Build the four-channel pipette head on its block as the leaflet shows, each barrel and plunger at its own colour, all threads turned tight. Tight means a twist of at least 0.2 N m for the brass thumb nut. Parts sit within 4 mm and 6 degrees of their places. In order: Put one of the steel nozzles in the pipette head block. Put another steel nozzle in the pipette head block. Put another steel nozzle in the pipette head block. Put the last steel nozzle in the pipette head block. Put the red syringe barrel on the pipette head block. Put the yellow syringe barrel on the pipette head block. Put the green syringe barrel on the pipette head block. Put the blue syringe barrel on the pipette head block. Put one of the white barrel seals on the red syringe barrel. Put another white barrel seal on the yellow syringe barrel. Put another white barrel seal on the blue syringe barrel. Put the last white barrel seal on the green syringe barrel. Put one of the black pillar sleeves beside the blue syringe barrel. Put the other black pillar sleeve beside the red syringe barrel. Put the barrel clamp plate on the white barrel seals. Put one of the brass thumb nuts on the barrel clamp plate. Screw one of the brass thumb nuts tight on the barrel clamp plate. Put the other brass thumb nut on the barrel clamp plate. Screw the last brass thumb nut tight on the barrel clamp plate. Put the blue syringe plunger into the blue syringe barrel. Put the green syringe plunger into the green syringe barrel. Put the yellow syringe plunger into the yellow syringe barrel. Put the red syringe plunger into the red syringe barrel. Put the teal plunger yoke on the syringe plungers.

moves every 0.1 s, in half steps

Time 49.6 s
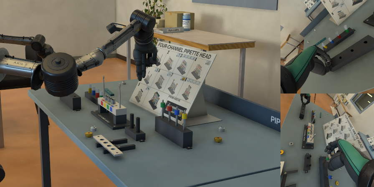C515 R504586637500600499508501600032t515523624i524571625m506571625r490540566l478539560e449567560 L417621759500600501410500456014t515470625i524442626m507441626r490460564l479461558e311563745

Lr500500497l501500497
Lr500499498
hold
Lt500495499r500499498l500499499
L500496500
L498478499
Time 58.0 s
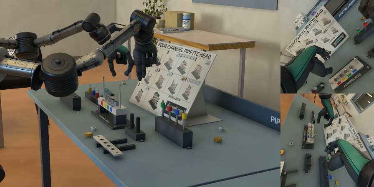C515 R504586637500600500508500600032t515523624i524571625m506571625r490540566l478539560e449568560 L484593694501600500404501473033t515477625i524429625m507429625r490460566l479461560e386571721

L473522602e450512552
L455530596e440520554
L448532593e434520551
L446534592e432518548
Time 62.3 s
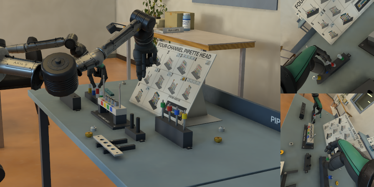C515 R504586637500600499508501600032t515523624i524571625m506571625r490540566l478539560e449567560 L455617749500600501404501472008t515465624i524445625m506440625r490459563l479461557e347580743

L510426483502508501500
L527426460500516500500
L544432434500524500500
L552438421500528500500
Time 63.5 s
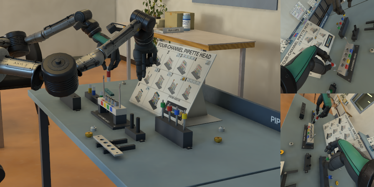C515 R504586637500600500508501600032t515523624i524571625m506571625r490540566l478539560e449568560 L471589702501600501404500526008t515465624i524445625m506440625r490459563l479461557e374572732

L485556460498510499500
L494554484
L498540495
L500520500
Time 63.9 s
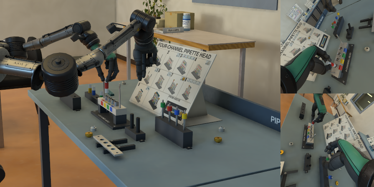C515 R504586637500600499508501600032t515523624i524571625m506571625r490540566l478539560e449568560 L470600697501600500405501531008t515465624i524445625m506440625r490459563l479461557e372577732

hold
hold
hold
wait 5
L499500497502500501500
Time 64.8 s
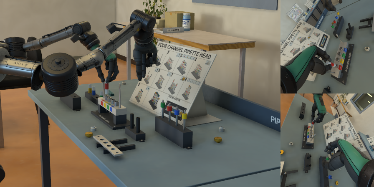C515 R504586637500600500508501600032t515523624i524571625m506571625r490540566l478539560e449568560 L470600697501600500405501531008t515465624i524445625m506440625r490459563l479461557e371577732

L499504497503500499500
L499504497503500497500
L498506499504500495500
L498508499503500497500
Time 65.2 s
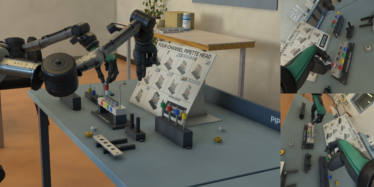C515 R504586637500600500508501600032t515523624i524571625m506571625r490540566l478539560e449568560 L469602696503600503405502531008t515465624i524445625m506440625r490459563l479461557e371578733

L499510497503500499500
L500510500
L500510500
hold
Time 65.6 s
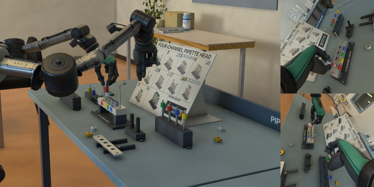C515 R504586637500600500508501600032t515523624i524571625m506571625r490540566l478539560e449568560 L469604696503600504405502531008t515465624i524445625m506440625r490459563l479461557e371579732

L500502500
hold
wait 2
L500504500
L500508500
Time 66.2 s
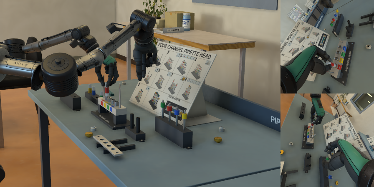C515 R504586637500600500508501600032t515523624i524571625m506571625r490540566l478539560e449568560 L470604696503600504405502531008t515465624i524445625m506440625r490459563l479461557e371579732

L498508499
hold
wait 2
Lt500499500i500501500
Lt500499500i500501500m500501500
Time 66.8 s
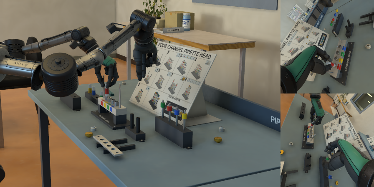C515 R504586637500600500508501600032t515523624i524571625m506571625r490540566l478539560e449568560 L469605696503600504405502531008t515466624i524445626m506440625r490459563l479461557e370580732

Lt500501500i500499500m500499500
Lt500502500i500498500m500498500
Lt500503500i500497500m500497500
Lt500503500i500496500m500496500
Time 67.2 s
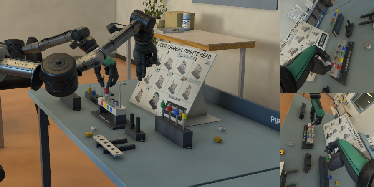C515 R504586637500600500508501600032t515523624i524571625m506571625r490540566l478539560e449568560 L469605696503600504405502531013t515468624i524442626m506438625r490459563l479461557e370580732

Lt500507500i500489500m500492500r500500501l500500501
Lm500495500r500500502l500500502
hold
Lr500500502
Li499499500r500501501
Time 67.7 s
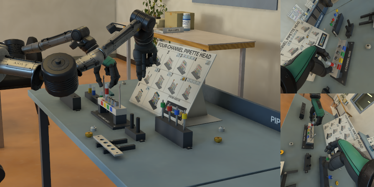C515 R504586637500600500508501600032t515523624i524571625m506571625r490540566l478539560e449568560 L469605696503600504405502531027t515474624i524432626m506432625r490459565l478461559e370580732

Ll501500501
L500486500
L500466500
L499446502
L497432505500498500500e509466504
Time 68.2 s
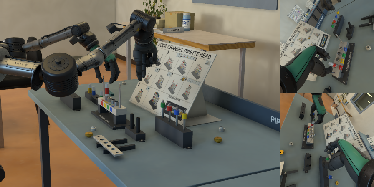C515 R504586637500600499508501600032t515523624i524571625m506571625r490540566l478539560e449568560 L470599696503600504405502531028t515474624i523432626m506432625r490460566l479461560e371577732

L492428518500494500500e505462509
L487432538500490500500
L479454561499484502500
L473482582497476501500
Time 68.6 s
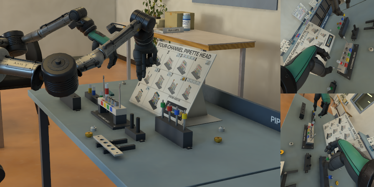C515 R504586637500600500508500600032t515523624i524571625m506571625r490540566l478539560e449568560 L467586704503600504403502524028t515474624i523432626m506432625r490460566l479461560e370571735

L469512596497472501500
L466532601499470502500
L468540602499470502500
L469542600498472499500
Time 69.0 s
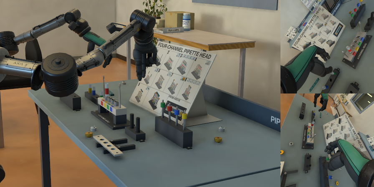C515 R504586637500600500508500600032t515523624i524571625m506571625r490540566l478539560e449568560 L460591724501600503400501503028t515474624i523432626m506432625r490460566l479461560e358573741

L466544601498472499500e442504520
L466542601499470502500e446500517
L466542601499470502500e452500513
L469544600497470501500
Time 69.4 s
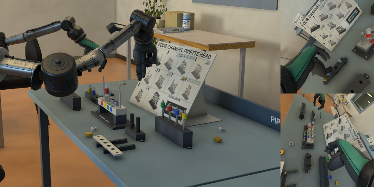C515 R504586637500600500508500600032t515523624i524571625m506571625r490540566l478539560e449568560 L453600745500600501402501482028t515474624i523432626m506432625r490460566l479461560e347574744

L468542602498472499500
L467540599500472500500
L470540590500474500500
L475544572500478500500
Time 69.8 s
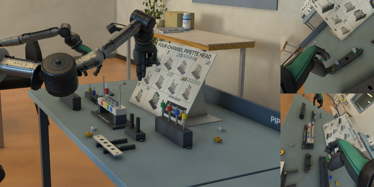C515 R504586637500600500508501600032t515523624i524571625m506571625r490540566l478539560e449568560 L446609765500600500407500462028t515474624i523432626m506432625r490460566l479461560e340575745

L484548548500486500500
L494554522
L500550504500498500500
L500540500
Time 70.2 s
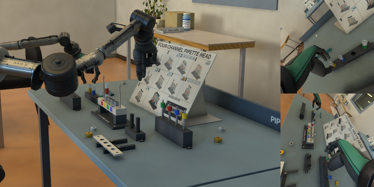C515 R504586637500600500508501600032t515523624i524571625m506571625r490540566l478539560e449568560 L444620772500600500410500456028t515474624i523432626m506432625r490460566l479461560e339577745

L501524498
hold
hold
hold
Lt500495500i500505500m500505500
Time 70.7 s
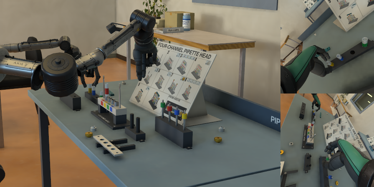C515 R504586637500600500508501600032t515523624i524571625m506571625r490540566l478539560e449568560 L444623772500600500410500456028t515474624i523432626m506432625r490460566l479461560e339578745

hold
Li500506500m500505500
Lt500496500i500506500m500505500
L498500499i500506500m500505500
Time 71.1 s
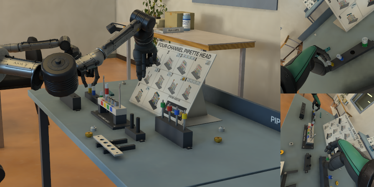C515 R504586637500600499508501600032t515523624i524571625m506571625r490540566l478539560e449568560 L444623772500600500410500456016t515469624i523439626m506438625r490460566l479461560e339578745

Lt500496500i500506500m500505500
Lt500496500i500506500m500505500
Lt500501500i500506500m500503500
L500500500t500497499i500502499m500501499
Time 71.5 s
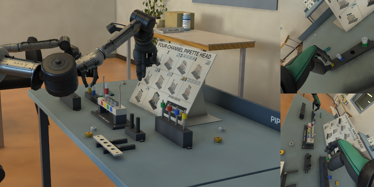C515 R504586637500600500508501600032t515523624i524571625m506571625r490540566l478539560e449568560 L444623772500600500410500456009t515468625i524444626m506443626r490460566l479461560e339578745

Lr500500499l500500498
Lr500499498
Lt501496499l500500498
hold
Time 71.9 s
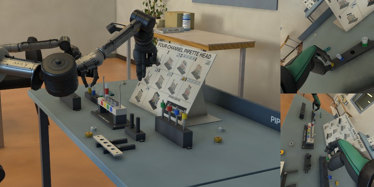C515 R504586637500600499508501600032t515523624i524571625m506571625r490540566l478539560e449568560 L444623772500600500410500456009t515467624i524444626m506442625r490459564l479460558e339578745

hold
L500478500r500500499l500500499
L500456500
L501436494e504476506
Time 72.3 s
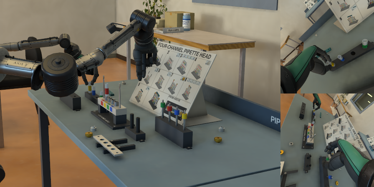C515 R504586637500600499508501600032t515523624i524571625m506571625r490540566l478539560e449568560 L444619772500600500410500456009t515467624i524444626m506442625r490459563l479460557e339577745

L501432483500502500500
L505434456502506501500
L509444427499510502500
L514452407499514502500
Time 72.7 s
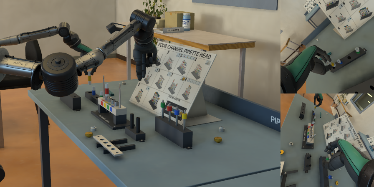C515 R504586637500600499508501600032t515523624i524571625m506571625r490540566l478539560e449568560 L445606763500600500409500460009t515467624i524444626m506442625r490459563l479460557e340574746

L515454401500514500500
L516456399500514500500
L516456399499514502500
L516456399499516502500e536490494
